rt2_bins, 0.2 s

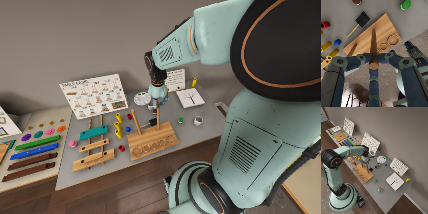R 398 89 1102, -1 0 -100, -90 -43 1, 13, tips 0 -15 145, 11 7 144, -14 7 146. Base. Head -17 53. Camera 40 188 1562, 58 -18 -79, -30 -96 0

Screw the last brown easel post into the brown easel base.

0 128 128 128 128 128 128 226 128 122 130 134 131 130 121 132 131 128 128 128 128 128
